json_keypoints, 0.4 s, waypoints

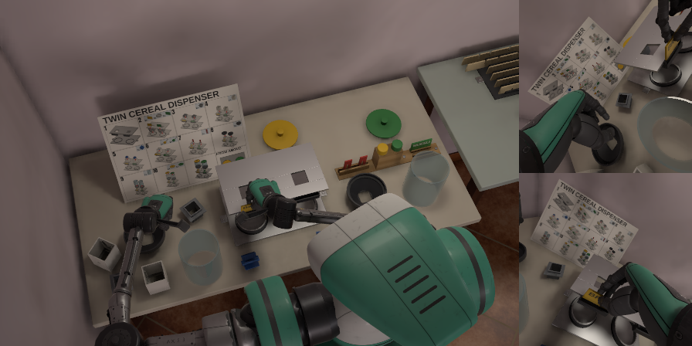R 455 137 943, 17 18 -97, 99 0 17, 0, tips 15 40 124, 23 53 126, 5 53 126, -11 43 56, -22 42 51. L 467 376 946, -1 0 -100, -91 42 1, 7, tips 15 -31 124, 16 -63 126, 7 -43 74, -10 -40 66, -22 -39 60. Base. Camera -319 304 2464, 49 -12 -86, -27 -96 -2
{"right": {"points": [435.1, 115.1, 1059.9, 445.3, 136.5, 941.8, 465.0, 136.5, 945.2], "thumb": [14.9, 40.0, 124.2], "index": [22.8, 53.0, 125.9], "middle": [5.3, 53.3, 125.6], "ring": [-10.5, 42.5, 56.1], "little": [-22.1, 42.0, 51.1]}, "left": {"points": [468.0, 375.5, 1066.4, 454.4, 381.5, 946.5, 479.2, 370.2, 946.2], "thumb": [14.8, -30.9, 124.0], "index": [15.6, -62.7, 125.6], "middle": [6.5, -43.4, 74.2], "ring": [-9.9, -40.1, 66.0], "little": [-21.6, -38.7, 59.8]}, "base": [0.0, 0.0, 0.000]}

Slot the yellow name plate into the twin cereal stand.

{"right": {"points": [438.4, 114.4, 1051.1, 447.9, 136.2, 933.1, 467.6, 136.2, 936.3], "thumb": [19.0, 65.7, 112.4], "index": [19.8, 37.3, 119.0], "middle": [5.6, 43.0, 120.6], "ring": [-10.3, 42.4, 56.1], "little": [-21.4, 41.2, 50.8]}, "left": {"points": [468.0, 375.4, 1066.4, 454.4, 381.5, 946.5, 479.4, 370.1, 946.2], "thumb": [14.6, -31.0, 124.0], "index": [15.0, -62.8, 124.8], "middle": [6.5, -43.5, 74.3], "ring": [-9.9, -40.0, 66.0], "little": [-21.4, -38.6, 59.8]}}
